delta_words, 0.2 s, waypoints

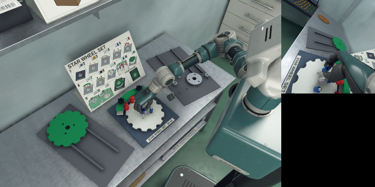R 19 921 577, -2 100 -3, -92 -3 -39, 10, tips 15 33 124, 24 58 125, 6 58 124, -10 43 56, -22 42 51. Base. Camera 1812, 0 80 59, 100 -1 0

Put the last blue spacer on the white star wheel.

R down 3 tipnear 1 tipright 2 close 10t500506499i499495498m500498499r500500501l500500500 B500500500
